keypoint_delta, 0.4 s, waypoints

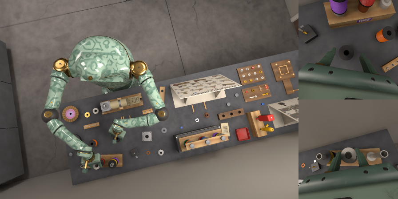R -344 1228 -298, 12 79 -60, -98 1 -19, 43. L -235 1330 -122, -22 85 -47, -91 0 41, 74. Base. Camera 1405, 1 99 12, 100 -1 0

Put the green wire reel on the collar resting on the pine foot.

R503498490487513515506513519 L500500500 B500500500
